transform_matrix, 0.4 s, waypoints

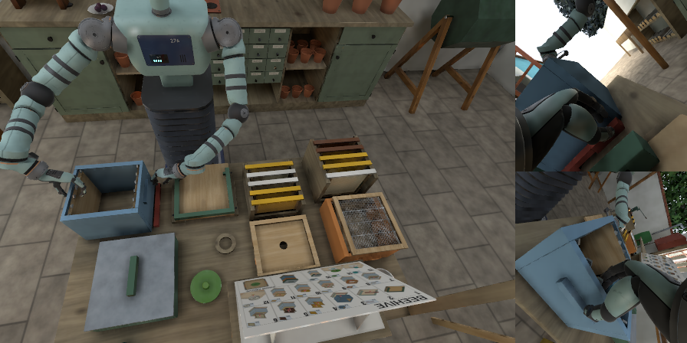R 540 -357 164, 30 0 -95, -1 100 0, 40, tips 12 13 104, 18 66 105, 4 66 105. L 446 -97 42, 0 -39 -92, -1 92 -39, 18, tips 12 -24 104, 18 -54 105, 4 -54 105. Base. Camera 1065 144 985, -55 16 -82, 16 98 8
right matrix: -0.955 -0.010 0.297 0.540 -0.010 1.000 0.002 -0.357 -0.297 -0.001 -0.955 0.164; gripper: 0.040; thumb: 0.012 0.013 0.104; index: 0.018 0.066 0.105; middle: 0.004 0.066 0.105
left matrix: -1.000 -0.008 0.004 0.446 -0.009 0.922 -0.388 -0.097 0.000 -0.388 -0.922 0.042; gripper: 0.018; thumb: 0.012 -0.024 0.104; index: 0.018 -0.054 0.105; middle: 0.004 -0.054 0.105
base: 0.000 0.000 0.000

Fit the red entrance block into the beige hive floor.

right matrix: -0.954 -0.010 0.298 0.541 -0.010 1.000 0.001 -0.357 -0.298 -0.002 -0.954 0.156; gripper: 0.039; thumb: 0.012 0.014 0.104; index: 0.018 0.064 0.105; middle: 0.004 0.065 0.105
left matrix: -1.000 -0.008 0.004 0.446 -0.009 0.921 -0.388 -0.097 -0.001 -0.388 -0.922 0.042; gripper: 0.019; thumb: 0.012 -0.023 0.104; index: 0.018 -0.056 0.105; middle: 0.004 -0.057 0.105
